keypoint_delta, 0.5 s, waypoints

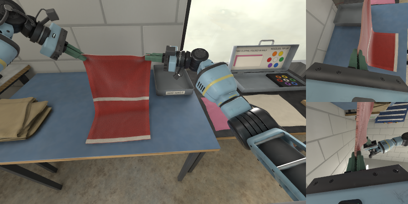R -21 240 515, -99 1 16, -15 20 -97, 4. L -286 226 487, 59 73 35, 9 37 -92, 3. Base. Head -4 45. Camera 1337, 0 71 71, 100 0 0

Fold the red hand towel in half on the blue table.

R498550513502499509500503501 L498552514500496510501498502 B500500500
